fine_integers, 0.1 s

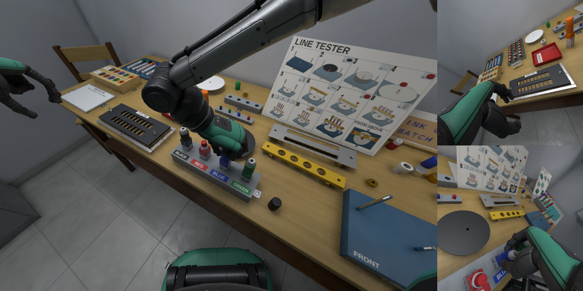R 395 -32 112, -1 0 -100, 0 -100 0, 19, tips 18 28 124, 23 60 125, 7 64 125, -10 43 56, -22 42 51. L 485 425 205, 0 0 -100, -98 19 0, 47, tips 15 -16 124, 24 -77 125, 7 -78 126, -10 -40 66, -21 -39 60. Base. Camera 168 -2 427, 63 -2 -78, -3 -100 1
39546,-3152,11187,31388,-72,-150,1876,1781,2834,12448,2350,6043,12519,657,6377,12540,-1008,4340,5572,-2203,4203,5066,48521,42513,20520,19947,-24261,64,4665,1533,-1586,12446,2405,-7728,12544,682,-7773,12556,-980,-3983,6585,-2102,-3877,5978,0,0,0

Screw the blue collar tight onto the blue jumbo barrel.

39504,-3207,11182,31395,-81,-172,403,1842,3184,12348,2347,5889,12467,657,6225,12539,-1020,4367,5560,-2167,4202,5060,48511,42493,20548,19951,-24264,63,4674,1551,-1644,12392,2411,-7746,12546,680,-7792,12561,-986,-3985,6571,-2078,-3866,5982,-1,-3,1
